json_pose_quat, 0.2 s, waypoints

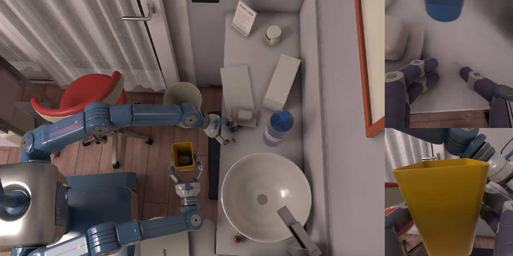R 654 139 82, -4 100 1, 100 4 -1, 63, tips 0 -43 145, 12 37 146, -12 36 146. L 849 240 25, 72 -19 -67, -20 -98 6, 29, tips 0 24 145, 12 -23 147, -12 -21 146. Camera 746 -169 1416, -4 31 -95, 100 -6 -6
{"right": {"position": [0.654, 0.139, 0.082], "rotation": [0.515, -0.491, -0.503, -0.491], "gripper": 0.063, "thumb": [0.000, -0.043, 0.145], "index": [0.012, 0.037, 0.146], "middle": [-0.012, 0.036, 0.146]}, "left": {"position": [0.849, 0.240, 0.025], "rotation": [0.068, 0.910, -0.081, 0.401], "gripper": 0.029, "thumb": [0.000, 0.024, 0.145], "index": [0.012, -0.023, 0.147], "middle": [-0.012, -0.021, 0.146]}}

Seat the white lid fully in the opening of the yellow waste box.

{"right": {"rotation": [0.512, -0.495, -0.504, -0.489], "gripper": 0.048, "thumb": [0.000, -0.013, 0.139], "index": [0.012, 0.012, 0.140], "middle": [-0.012, 0.012, 0.141]}, "left": {"position": [0.848, 0.260, 0.024], "rotation": [0.066, 0.910, -0.079, 0.403], "gripper": 0.030, "thumb": [0.000, 0.024, 0.146], "middle": [-0.012, -0.024, 0.146]}}
